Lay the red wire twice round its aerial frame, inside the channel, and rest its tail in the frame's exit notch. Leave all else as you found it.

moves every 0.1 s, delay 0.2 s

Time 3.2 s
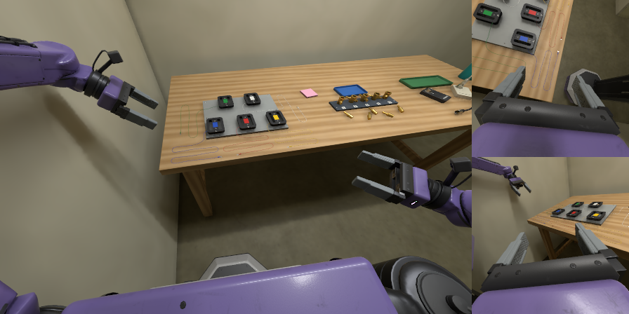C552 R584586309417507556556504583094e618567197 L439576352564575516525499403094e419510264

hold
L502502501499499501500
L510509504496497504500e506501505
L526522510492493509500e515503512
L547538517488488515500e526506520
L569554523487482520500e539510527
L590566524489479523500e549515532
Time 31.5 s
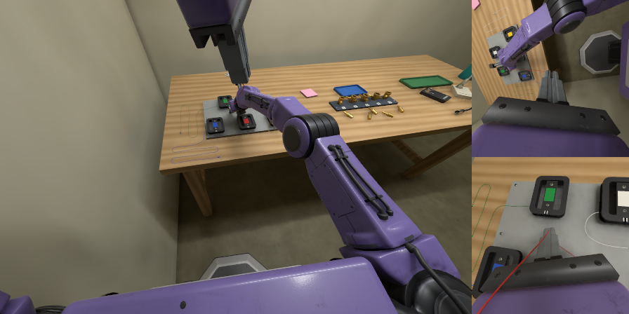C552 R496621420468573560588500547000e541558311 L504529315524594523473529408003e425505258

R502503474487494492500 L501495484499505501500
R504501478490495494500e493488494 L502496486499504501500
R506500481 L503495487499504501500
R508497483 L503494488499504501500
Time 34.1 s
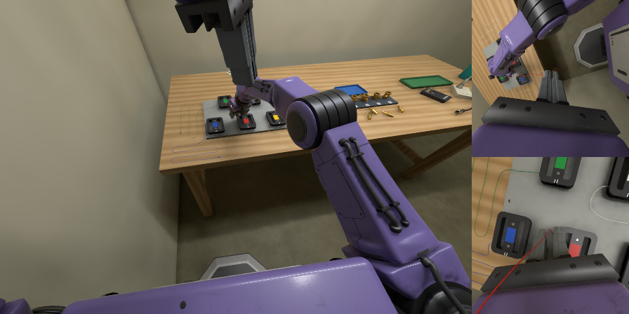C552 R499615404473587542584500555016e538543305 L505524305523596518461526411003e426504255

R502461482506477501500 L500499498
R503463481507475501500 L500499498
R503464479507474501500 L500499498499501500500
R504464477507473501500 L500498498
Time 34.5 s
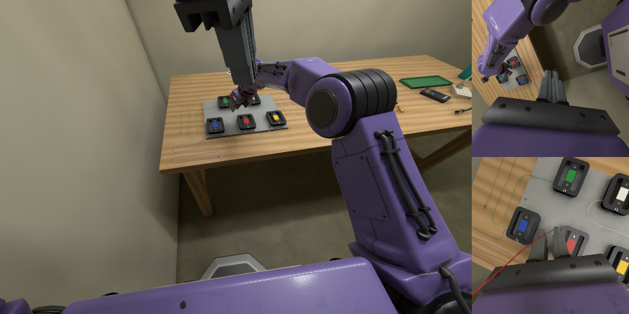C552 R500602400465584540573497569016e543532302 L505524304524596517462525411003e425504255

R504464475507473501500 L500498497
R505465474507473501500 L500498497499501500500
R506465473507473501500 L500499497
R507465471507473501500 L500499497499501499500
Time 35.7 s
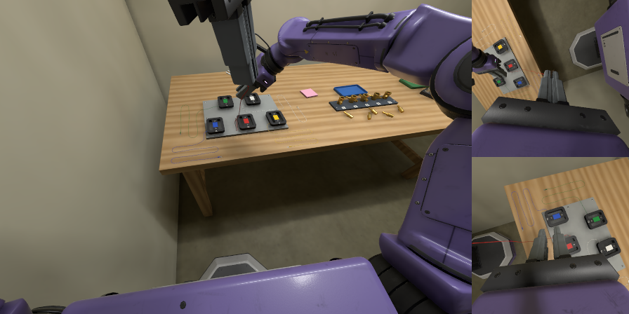C552 R505572376438576518500477597016e573517291 L505522302526596513460522411003e425504255

R507478472507473501500 L500497496498501499500
R507481472507473501500 L500497495498501499500
R506483473507473500500 L499497495498501499500
R506486475507473500500 L499497495497502499500
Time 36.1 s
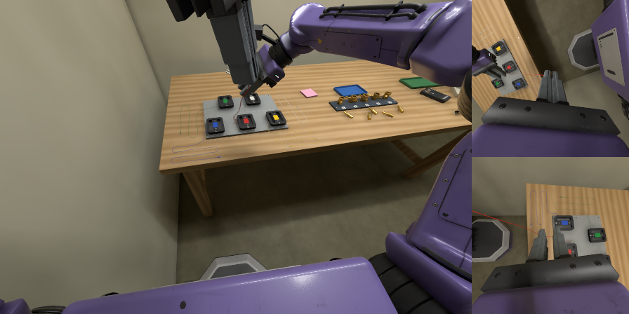C552 R507565367434574506474470592016e580517289 L505522300527596510459521411003e425504255

R505489476507473501500 L499497495e498502504
R504493478507473501500 L500497495497502499500
R502497480507473501500 L500497495497501498500
R501500482507473501500 L500497494497501498500
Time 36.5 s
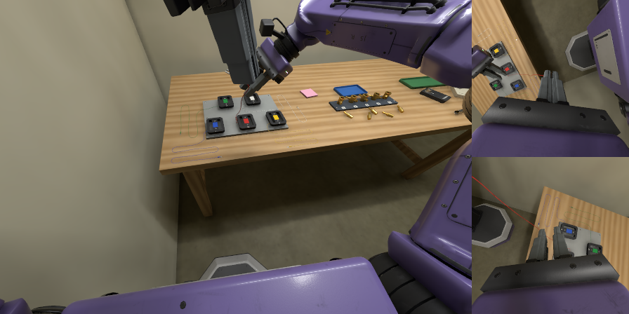C552 R508560359433574493451463579016e583518288 L505521299528596508458519411003e424504255

R500503484507473501500e499512512 L500497494497502498500
R499505487506475501500e497512513 L499497494
R499508490505478500500e495512513 L500497495498502499500
R499507494504484500500 L500497496498501499500
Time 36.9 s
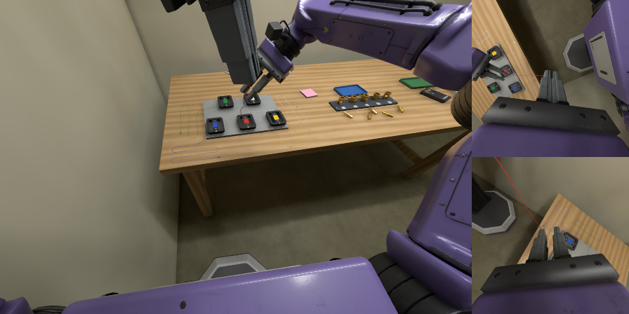C552 R509560354436575480432457559016e584520290 L505520297530595504457517412003e424504256

R498505496503489500500
R499503498
R499501499
hold
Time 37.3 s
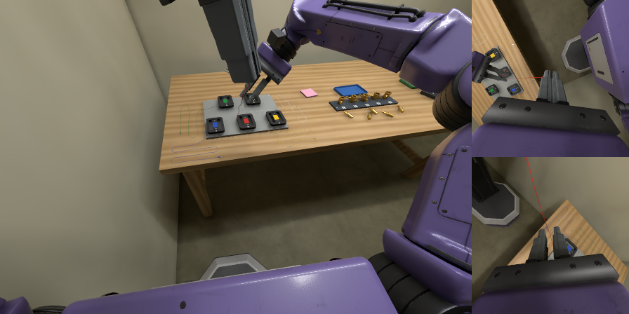C552 R508562352440576473423455544016e583523293 L505519296531595502456516412003e424504256

hold
hold
hold
L500499499
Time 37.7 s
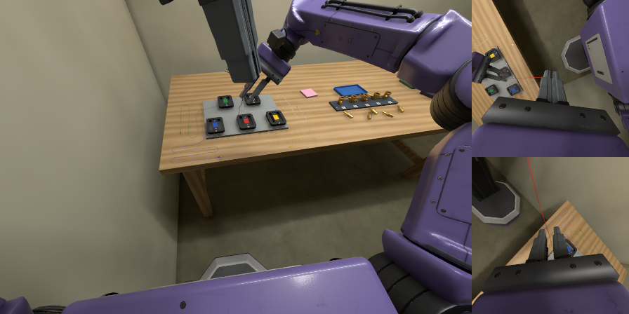C552 R508562352441576473422455543016e583523294 L505519296531595502456516412003e423504256

L500498497
L500496495
L500495494
L500494494
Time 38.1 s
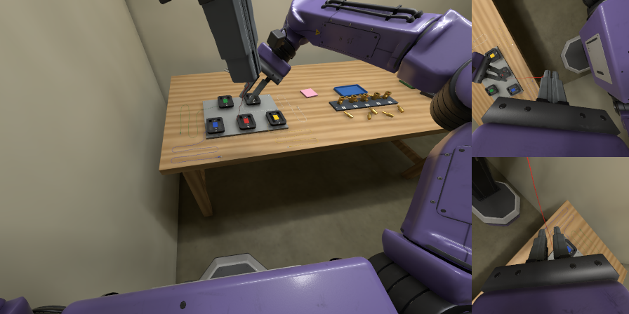C552 R508562352441576473422455543016e583523294 L505519296531595502456516412003e424504256

L500494494
L500494494
L500494493
L500494493
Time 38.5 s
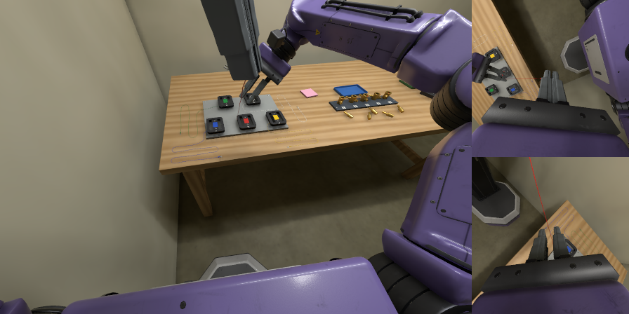C552 R508562352441576473422455543016e583523294 L505517294531595502456516412003e424504255

L500494493
L500494493
L500500500
hold
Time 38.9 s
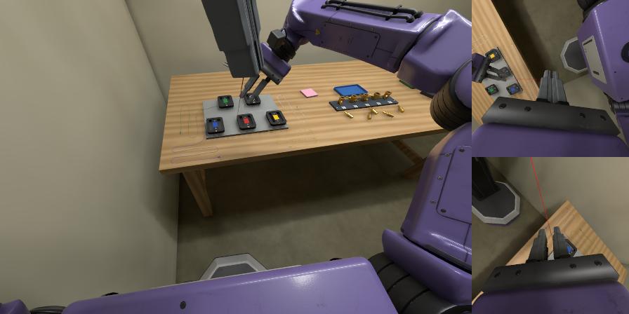C552 R508562352441576472422455543016e583523294 L505516292531595502456516412003e424503253

L500502501
hold
hold
hold
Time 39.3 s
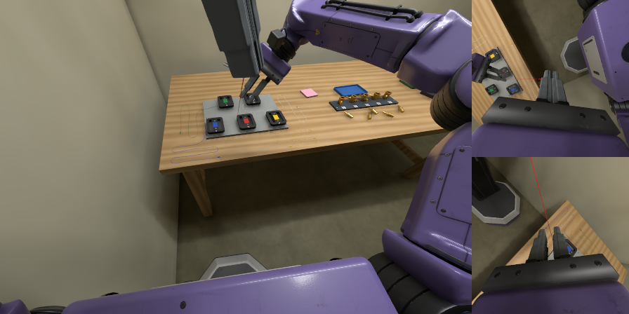C552 R508562352441576473422455543016e583523294 L505516293531595502456516412003e424503254

hold
R494508496
R488516493
R483522491
R483522491
R487516493
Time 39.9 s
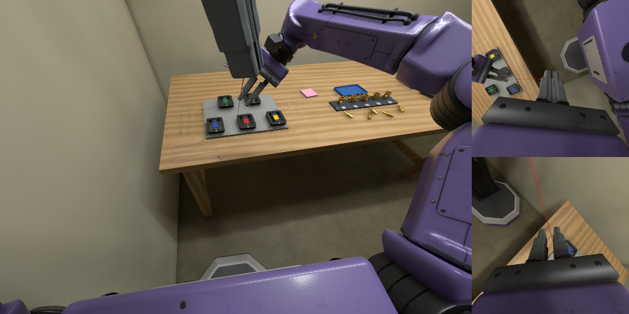C552 R506565351441576472422455543016e582523294 L505516293531595502456516412003e424503254

hold
hold
hold
hold
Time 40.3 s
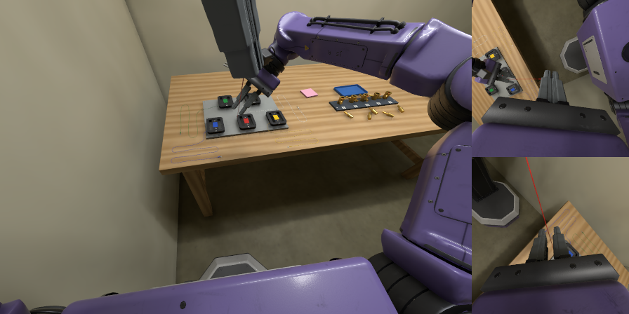C552 R503570349441576472422455543016e582523294 L505516293531595502456516412003e424503254

R500500499500500500484
hold
hold
hold
R499500499 L500501499499500500500
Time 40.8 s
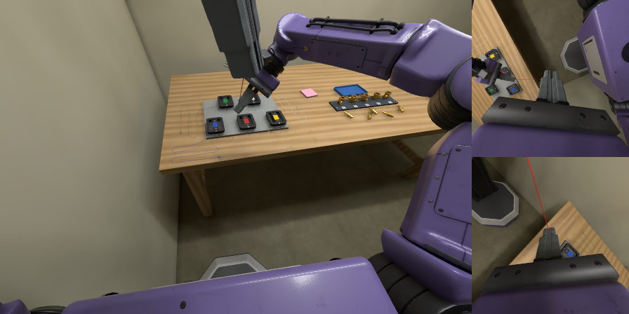C552 R502570349441576472422455543000e582523294 L505516293531595502456516412003e424503254

R497504495499502499500 L497508499496501501500
R493510490498505499500 L493517498492502503500
R486521483497510498500 L487528496487503505500
R480530477495514496500 L483537494485503507500
R476539474493518495500 L483539493489502509500e490507509
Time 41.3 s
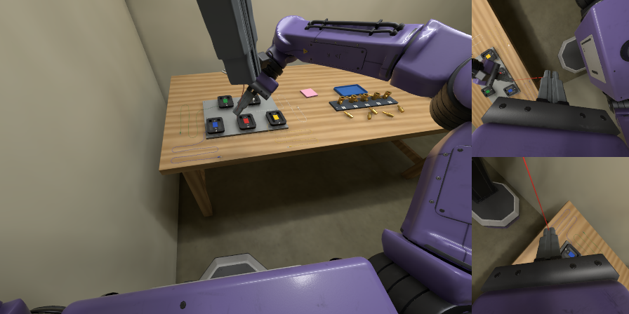C552 R501572347441576473423456546000e582523294 L504519292530596498455512412003e424504254

R473545473492521494500 L485537495496501512500e493504504
R474548475492523494500 L489532499502500513500
R475548478492524494500 L492529504505500513500
R479546483491524494500 L494529507506499513500
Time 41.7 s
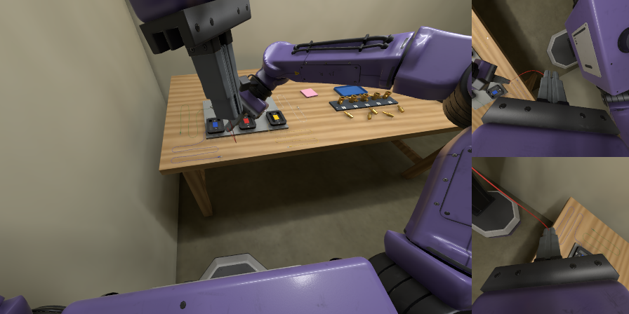C552 R494583340440577479431463562000e582520291 L499530291520597487453498412003e421506257

R482545486491524494500 L493530509506499512500
R485542489491524494500 L492532508505499512500
R488540491491524494500 L492532507505500511500e502501503
R491537494492524494500 L493531505504500510500e502501504
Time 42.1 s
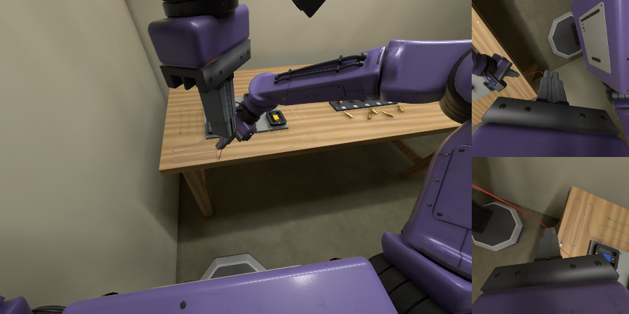C552 R487597335441579486446474580000e576517290 L497539293507599493454497411003e422505257

R495534495492524494500 L495530505504500509500e502502505
R499532496491524494500 L497527505e501502505
R502529496491524494500 L499525505502499504500e500503506
R505526497491524494500 L501522504502498501500e498504507
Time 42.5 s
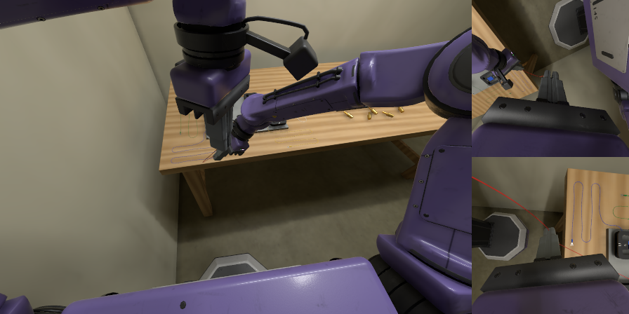C552 R485608333443582494466484593000e569516291 L495548295497600497454496411003e423505257

R509523497491523494500 L503520504501498499500
R515522496492521494500 L507519502501498498500
R521521495493518495500 L512518501500498497500
R526518494495513497500 L515514500500497497500
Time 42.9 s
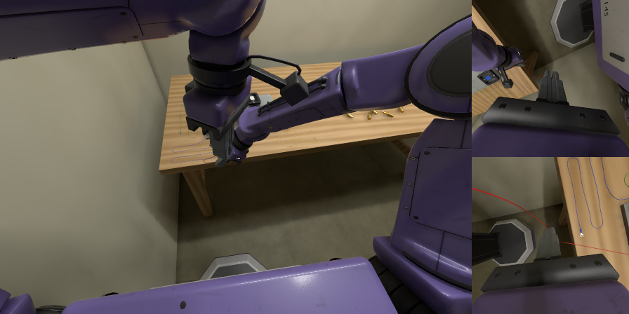C552 R486616332447585499490495599000e562515290 L495555296495600499456497410003e423506259

R527512494 L517510499
R521507495 L513505498
L508502498
hold
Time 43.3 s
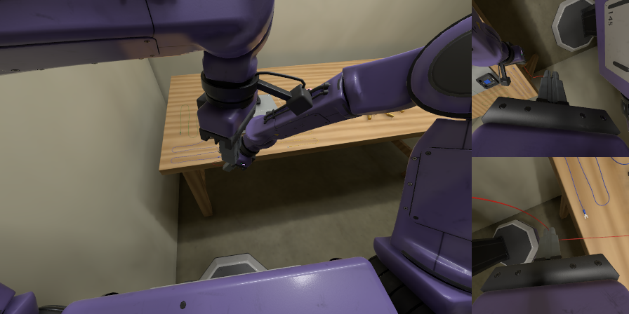C552 R494622331450587502504499600000e562514289 L499560296498600498458497409003e424507261

hold
hold
hold
R508499497 L508499499500497496500
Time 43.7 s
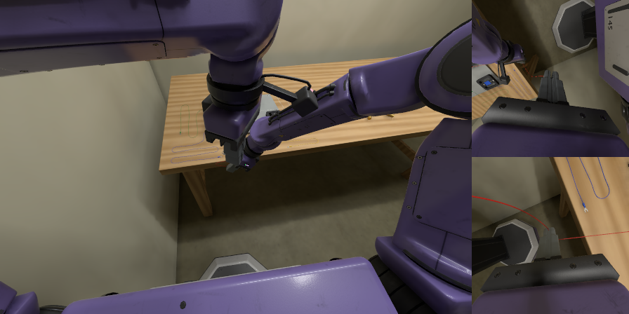C552 R496622331450587503504499600000e565514288 L501560296498600498458498409003e426507261

R517499498 L516499500499495491500
R530499499 L528499501499491485500e502499498
R541499501 L536498503498488481500e502499500
R553499504 L541498505499486479500e502500501
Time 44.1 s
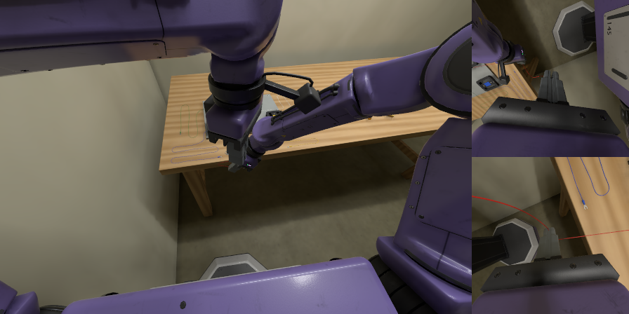C552 R499622331451587503504499600000e566514288 L503560296503600498461499408003e426507262

R563499508 L541498508499485479500e500502504
R569500514 L537501512500484480500e499504506
R571500519e543508491 L533503516500484481500
R568500524e537510494 L531505519500483481500e500502503
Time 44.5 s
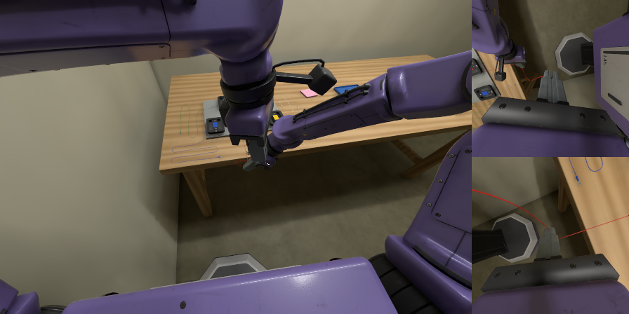C552 R514622332450587502504500600000e576513286 L515559298523597498474504403003e426507262

R562500527e530512498 L531506522500482480500e504498497
R554500529e522512501 L530506524500481481500
R546500529500501499500e517512504 L527506525499480481500
R540500530500502499500 L525506525498479481500e508496496
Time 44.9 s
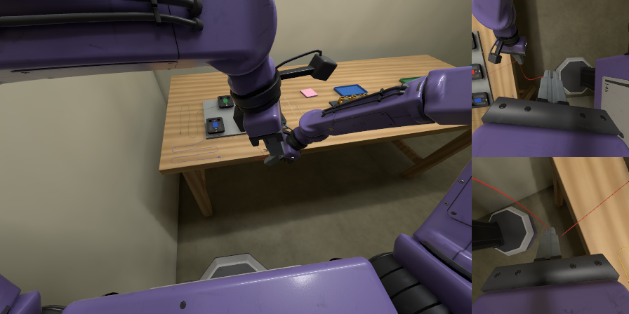C552 R534622339450586502504500600000e588516283 L524561303541591503493507401003e427507263

R537501531500503499500 L523506527497479482500e510496496
R535501534500504499500 L522507529497479482500e513496496
R534500537500505499500 L522506532497478483500e518496496
R533500542500505499500 L522508536498477483500e523496496
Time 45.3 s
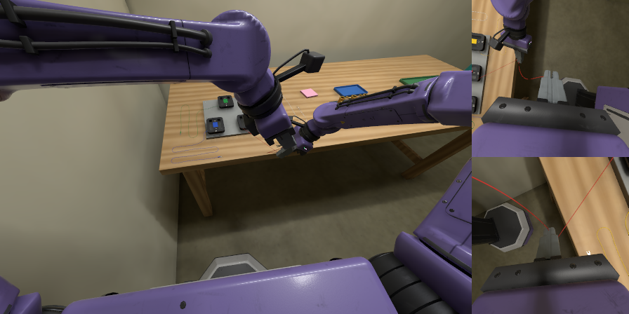C552 R546622348450587503505500600000e593520285 L532563311556582511515503401003e429507262

R533500547500505500500 L522509540499477484500e530496495
R531500553500506500500 L520509545500476486500e536496495
R529500558500507500500 L519510549501475487500e541498496
R525500561500509499500 L515510553502475489500e543501498
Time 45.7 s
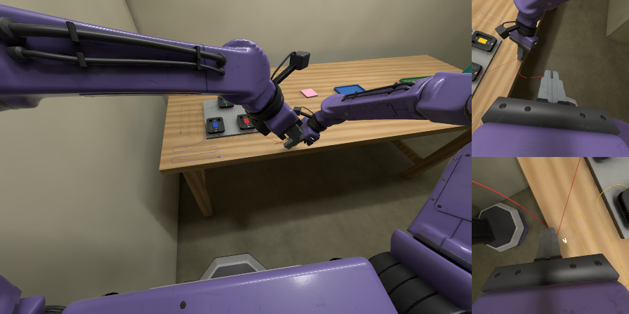C552 R556622361450587505510500599000e594525289 L539565321566572523536496407003e436505262

R521499562500511499500 L511509555503476490500e540505501
R513495559500511500500 L506505552503480491500e531507505
R509493554501511501500 L501501547503483491500e521509509
R505490550502511504500 L498498543502487491500e513509512
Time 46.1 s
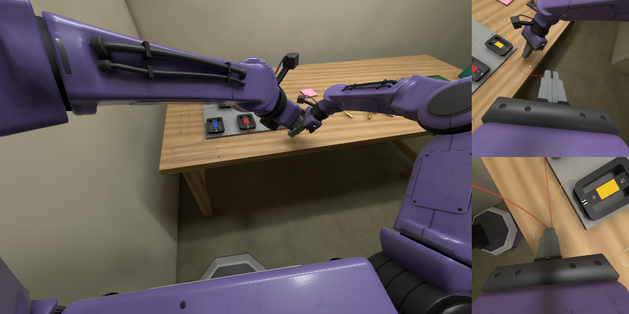C552 R563622379451587509519500598000e591534298 L544568336566564540557491419003e447506261

R503489548503510508500 L497496541502489491500
R501490544505510514500 L497498538501491491500
R498493541507509519500 L496499535501492493500
R496496537508509522500 L495501532501494494500
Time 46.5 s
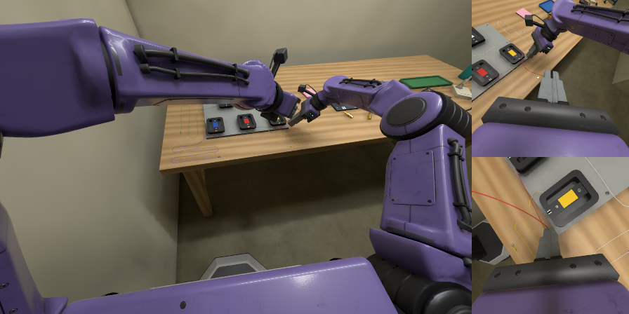C552 R565619394448584515529501596000e587545305 L544568350565557550567487427003e453508264

R495496534509511523500 L494501529501495496500
R493497535509515520500 L491502531502496497500
R491497539508519516500 L487503534502496498500
R485498543506523511500 L482502538502495499500
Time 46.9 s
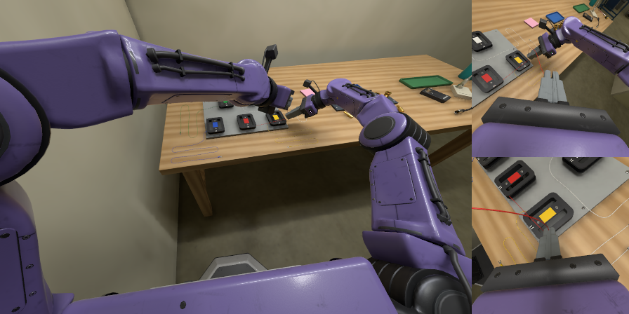C552 R563618405434570526537501593000e587559309 L542568359565553554571483431003e453512269

R480498546504526506500 L477503541503495501500
R475499546503527503500 L473503541503495502500
R472499545502528501500 L470503540504496504500
R468500542501529500500 L468502537504496505500
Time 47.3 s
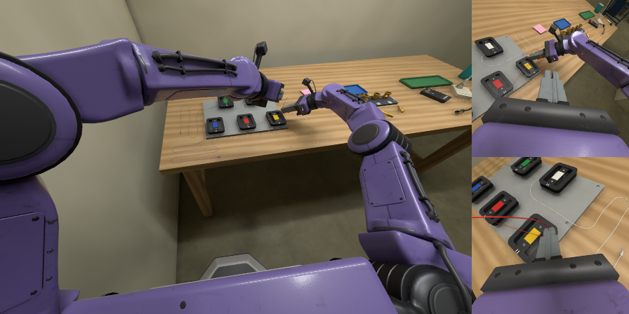C552 R559617417434560545557501582000e584565311 L537569371563551558574484434003e453516275

R465500540501529500500 L466503535503496506500
R463502536502529501500 L465504531502496507500
R462503532504528501500 L464505527502496508500
R461501528507524502500 L464503522501496508500
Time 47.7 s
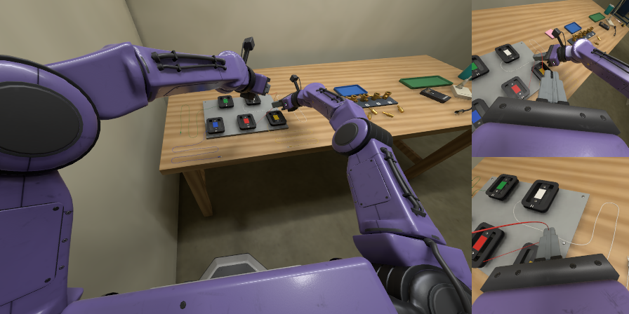C552 R549618429449560561577501563000e575565313 L528570382558552563577490437003e452520279

R460499524509520503500 L465501517501496508500
R458497520509513503500 L465499512500496508500
R456497517508508503500 L465498509499495508500
R454497513 L464498506498496509500
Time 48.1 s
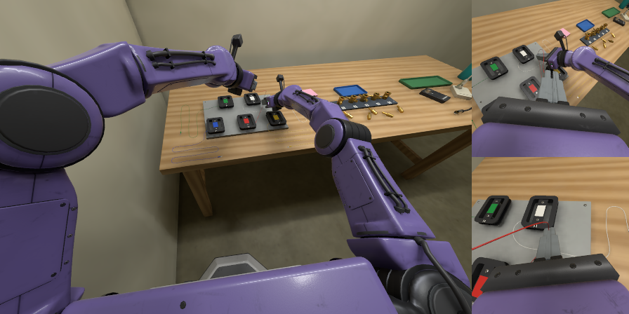C552 R537618436463556574590501544000e564565315 L517570389551555566580497440003e452521280

R452498508 L464498503498497510500e495491492
R451499504 L465500500496499512500
R451501500e473526493 L465502497495501514500
R452504497e475510493 L467504493494503515500
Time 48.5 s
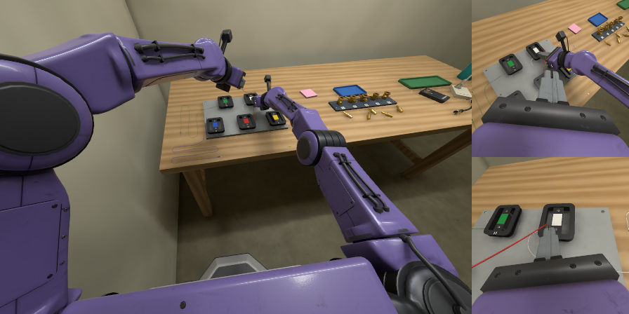C552 R524618439465553578591501540000e554573315 L506569390544560567582504443003e451519279

R453506492502501501500e473490495 L468505489493504516500
R454506486500501500500e471471495 L469504485492505517500e499492494
R456504480496500498500 L470502481491506518500
R460503474491498495500 L472501477490508519500
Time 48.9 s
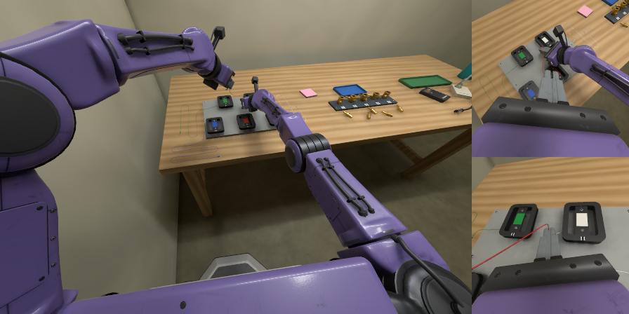C552 R510619436466553578592501540000e546576314 L496569387535570562579514440003e449516276

R463503469485495493500 L474499474489509519500
R469502464482493491500 L479498470489510519500
R475503460479492490500 L483498468489510518500
R482502460480492490500 L488498468490509514500
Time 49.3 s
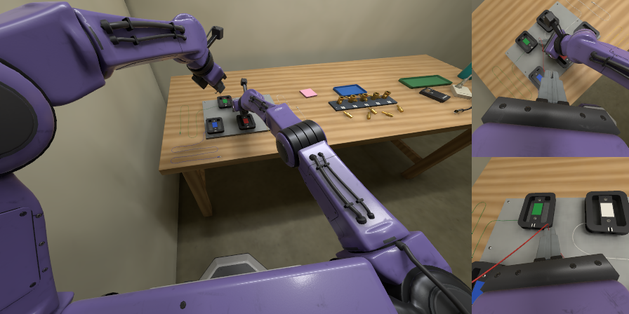C552 R501620429467560573591500541000e538564311 L489570381526580554572521434003e448513273

R488502462481492490500 L493498470492508510500
R493502467483492491500 L497498475494506507500
R497502472485493492500 L500499479496505505500
R499502476488494494500 L501499483497504504500
